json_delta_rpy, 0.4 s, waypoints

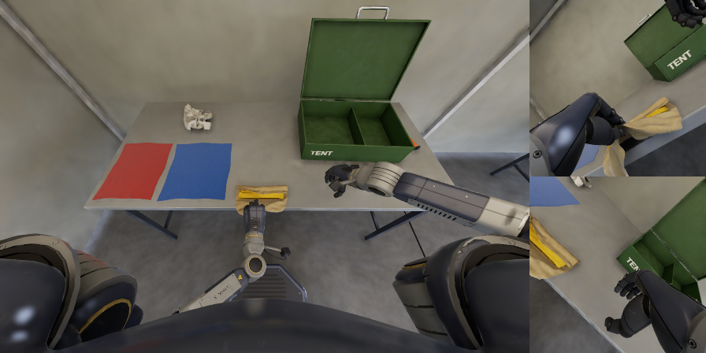R 426 -254 148, -5 -1 -100, 98 20 -5, 50, tips 15 14 124, 21 79 125, 4 79 125, -13 80 122, -28 81 109. L 383 18 65, 69 -1 -72, -72 1 -69, 0, tips 14 -40 125, 22 -50 125, 3 -49 125, -12 -47 122, -27 -49 110. Base. Head 0 57. Camera 102 -1 724, 54 0 -84, 0 -100 0

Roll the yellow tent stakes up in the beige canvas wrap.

{"right": {"position": {"x": -0.1, "y": -0.1, "z": 0.0}, "thumb": {"thumb_x": 0.1, "thumb_y": 0.4, "thumb_z": 0.0}, "index": {"index_x": -0.1, "index_y": -0.5, "index_z": 0.0}, "middle": {"middle_x": 0.1, "middle_y": -0.4, "middle_z": 0.0}, "ring": {"ring_x": 0.1, "ring_y": -0.3, "ring_z": 0.0}, "little": {"little_x": 0.1, "little_y": -0.3, "little_z": 0.0}}, "left": {"position": {"x": -21.0, "y": 0.5, "z": -25.0}, "rotation": {"roll": -0.2, "pitch": -4.7, "yaw": 0.0}, "thumb": {"thumb_x": 3.7, "thumb_y": -26.9, "thumb_z": -11.8}, "index": {"index_x": -3.1, "index_y": 14.7, "index_z": -5.7}, "middle": {"middle_x": 1.2, "middle_y": 6.2, "middle_z": -3.5}, "ring": {"ring_x": 0.0, "ring_y": 0.1, "ring_z": 0.0}, "little": {"little_x": 0.1, "little_y": 0.0, "little_z": 0.0}}, "head": {"pan": 0.2, "tilt": -0.1}}
